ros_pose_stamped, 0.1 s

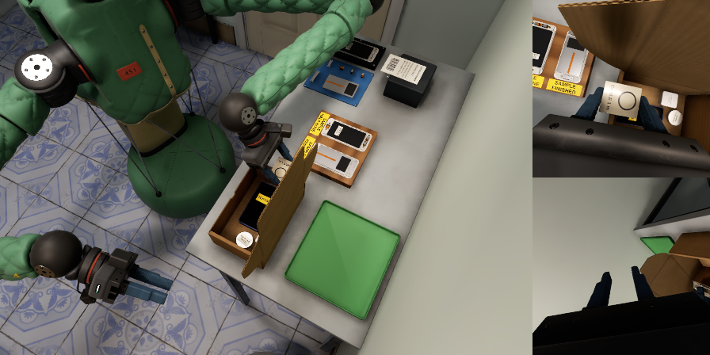R 794 -322 233, 80 50 -33, -55 41 -72, 36. L 710 64 122, 47 18 -87, 35 -94 0, 61. Base. Camera 1064 -233 996, -37 26 -89, 66 75 -6
right_pose: {position: {x: 0.7942, y: -0.3224, z: 0.2335}, orientation: {x: -0.535, y: 0.615, z: -0.091, w: 0.572}}
right_gripper: {position: 0.0362}
left_pose: {position: {x: 0.7100, y: 0.0640, z: 0.1220}, orientation: {x: -0.950, y: -0.173, z: -0.255, w: 0.047}}
left_gripper: {position: 0.0610}
base: {forward: 0.0000, left: 0.0000, turn_left: 0.000}

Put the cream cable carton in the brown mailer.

right_pose: {position: {x: 0.8012, y: -0.3150, z: 0.2334}, orientation: {x: -0.561, y: 0.626, z: -0.057, w: 0.539}}
left_pose: {position: {x: 0.7346, y: 0.0258, z: 0.1180}, orientation: {x: -0.951, y: -0.168, z: -0.256, w: 0.047}}
left_gripper: {position: 0.0587}
